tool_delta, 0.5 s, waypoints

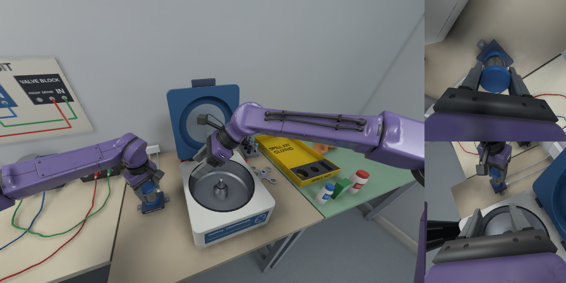R -46 320 323, -65 76 -1, -4 -2 100, 60. L -244 468 336, 0 100 0, -58 0 -81, 55. Base. Camera 554, 0 57 82, 100 0 0

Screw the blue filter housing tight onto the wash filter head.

R501500500 L499499500501500526488 B500500499
